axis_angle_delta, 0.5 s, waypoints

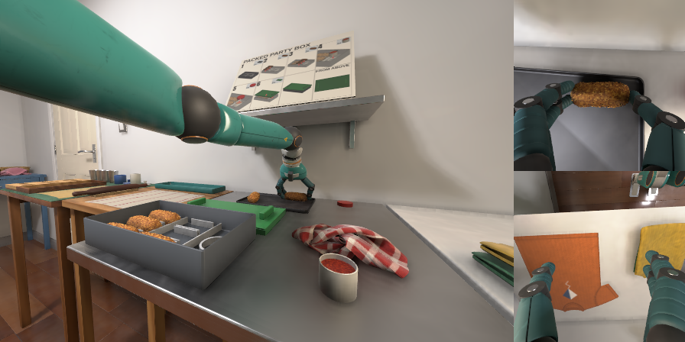R 379 -493 236, 0 0 -100, 0 100 0, 126, tips 0 -75 146, 12 74 147, -12 74 147. L 820 161 26, 55 3 -83, -1 -100 -4, 77, tips 0 50 146, 12 -43 147, -12 -45 147. Base. Head 24 4. Camera 177 37 160, 91 40 -7, 40 -92 0

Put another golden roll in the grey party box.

right position: 0.0 0.0 0.0
left position: -1.1 0.1 1.7; gripper: 5.9; thumb: 0.0 -0.8 0.0; index: 0.0 0.5 0.0; middle: 0.0 0.6 0.0
base: 0.0 0.0 0.0
